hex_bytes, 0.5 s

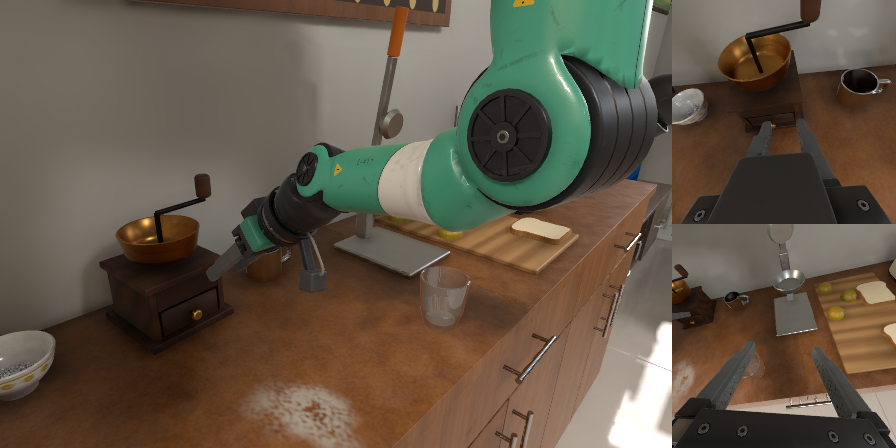R 292 171 642, -57 64 51, 78 24 58, 80. L -147 287 552, -60 66 44, 64 7 77, 34. Base. Camera 398, 0 37 93, 100 -1 0

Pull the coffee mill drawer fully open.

80080080080080080000063071C98B8517D980791E800800800
